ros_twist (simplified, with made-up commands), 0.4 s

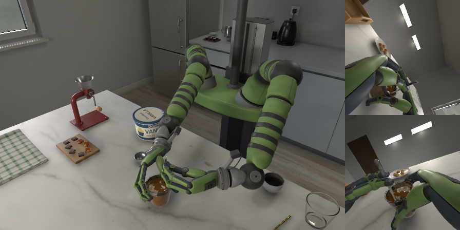R 871 304 40, 36 73 -58, 93 -31 19, 80, tips 13 -11 143, 24 84 144, 6 83 144. L 840 304 129, 21 -98 6, -98 -21 7, 0, tips 14 -33 146, 24 -47 144, 6 -47 145. Camera 1239 728 661, -61 -60 -52, -69 72 -3

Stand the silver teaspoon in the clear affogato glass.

right_twist: {linear: {x: 0.000, y: 0.000, z: 0.000}, angular: {x: 0.00, y: 0.00, z: 0.00}}
right_gripper: {position: 0.064}
right_thumb: {thumb_x: 0.000, thumb_y: 0.000, thumb_z: 0.000}
right_index: {index_x: 0.000, index_y: 0.000, index_z: 0.000}
right_middle: {middle_x: 0.000, middle_y: 0.000, middle_z: 0.000}
left_twist: {linear: {x: 0.000, y: 0.000, z: 0.000}, angular: {x: 0.00, y: 0.00, z: 0.00}}
left_gripper: {position: 0.004}
left_thumb: {thumb_x: 0.001, thumb_y: 0.012, thumb_z: 0.000}
left_index: {index_x: 0.001, index_y: -0.013, index_z: -0.001}
left_middle: {middle_x: 0.000, middle_y: -0.012, middle_z: -0.001}
